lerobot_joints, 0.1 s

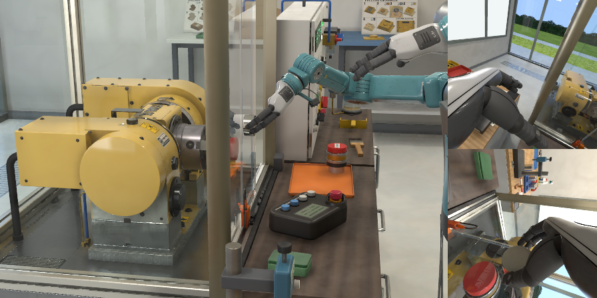R joints 90 40 -63 99 -114 56 139, 646 -131 279, 74 -11 -66, 14 99 0, 56, tips 15 6 124, 22 77 125, 4 77 125. L joints 114 80 -37 117 97 -94 95, 401 333 519, 44 -67 -60, -82 -57 4, 96, tips 15 12 123, 21 -106 124, 4 -106 125. Torso joints 254. Base. Camera 628 1638 750, 5 -96 -29, -100 -5 -1
{"right_j1.pos": 89.5, "right_j2.pos": 40.1, "right_j3.pos": -62.9, "right_j4.pos": 98.9, "right_j5.pos": -114.4, "right_j6.pos": 56.2, "right_j7.pos": 139.1, "right_grip.pos": 58, "right_thumb_x.pos": 15.4, "right_thumb_y.pos": 6.1, "right_thumb_z.pos": 124.2, "right_index_x.pos": 21.5, "right_index_y.pos": 76.6, "right_index_z.pos": 125.2, "right_middle_x.pos": 3.7, "right_middle_y.pos": 77.2, "right_middle_z.pos": 125.2, "left_j1.pos": 113.9, "left_j2.pos": 80.3, "left_j3.pos": -36.7, "left_j4.pos": 116.6, "left_j5.pos": 96.9, "left_j6.pos": -94.4, "left_j7.pos": 94.8, "left_grip.pos": 100, "left_thumb_x.pos": 15.1, "left_thumb_y.pos": 11.9, "left_thumb_z.pos": 123.1, "left_index_x.pos": 21.2, "left_index_y.pos": -105.6, "left_index_z.pos": 124.3, "left_middle_x.pos": 4.1, "left_middle_y.pos": -106.2, "left_middle_z.pos": 125.3, "t1.pos": 254.3, "forward.pos": 0.0, "left.pos": 0.0, "turn_left.pos": 0.0}

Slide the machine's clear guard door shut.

{"right_j1.pos": 89.6, "right_j2.pos": 40.1, "right_j3.pos": -62.8, "right_j4.pos": 99.1, "right_j5.pos": -114.4, "right_j6.pos": 56.3, "right_j7.pos": 139.3, "right_grip.pos": 62, "right_thumb_x.pos": 15.4, "right_thumb_y.pos": 4.1, "right_thumb_z.pos": 124.2, "right_index_x.pos": 21.6, "right_index_y.pos": 81.1, "right_index_z.pos": 125.3, "right_middle_x.pos": 3.7, "right_middle_y.pos": 82.2, "right_middle_z.pos": 125.2, "left_j1.pos": 113.8, "left_j2.pos": 80.4, "left_j3.pos": -36.7, "left_j4.pos": 116.6, "left_j5.pos": 96.9, "left_j6.pos": -94.4, "left_j7.pos": 94.8, "left_grip.pos": 100, "left_thumb_x.pos": 15.1, "left_thumb_y.pos": 11.9, "left_thumb_z.pos": 123.1, "left_index_x.pos": 21.2, "left_index_y.pos": -105.6, "left_index_z.pos": 124.3, "left_middle_x.pos": 4.1, "left_middle_y.pos": -106.1, "left_middle_z.pos": 125.3, "t1.pos": 254.3, "forward.pos": -0.1, "left.pos": -0.1, "turn_left.pos": 0.0}
